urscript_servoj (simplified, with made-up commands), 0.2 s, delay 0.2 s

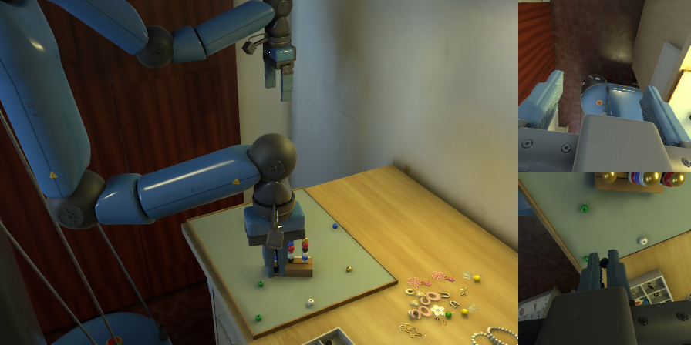R joints 21 -1 110 0 -108 -99, 401 -338 97, 0 0 -100, 98 -20 0, 10. L joints -1 38 70 0 -108 1, 645 204 197, 0 0 -100, 0 -100 0, 94. Torso joints 704. Base. Camera 141 -957 695, 30 80 -51, 93 -37 -3
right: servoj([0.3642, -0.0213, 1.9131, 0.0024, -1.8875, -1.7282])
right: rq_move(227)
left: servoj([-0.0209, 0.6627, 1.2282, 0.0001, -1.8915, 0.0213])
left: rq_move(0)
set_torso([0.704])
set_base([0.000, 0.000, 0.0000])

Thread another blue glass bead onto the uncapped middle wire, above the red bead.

right: servoj([0.1358, -0.0013, 1.9738, 0.0012, -1.9709, -1.5800])
right: rq_move(235)
